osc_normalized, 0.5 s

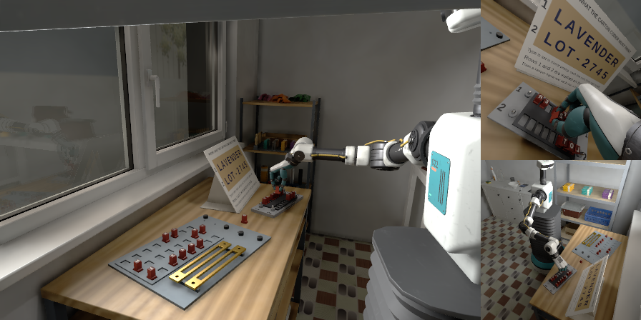R 453 -664 94, 0 0 -100, 92 -38 0, 6, tips 15 30 124, 16 58 126, 7 44 70, -10 40 62, -21 39 56. Base. Camera 355 623 544, 20 -95 -25, -98 -21 2

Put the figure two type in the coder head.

[-0.001, -0.009, -0.011, 0.000, -0.002, -0.001, 1.00, 0.000, 0.000, 0.000, 0.000, 0.000, 0.000, 0.000, 0.000, 0.000, 0.000, 0.000, 0.000, 0.000, 0.000, 0.000, -0.045, 0.048, -0.043]
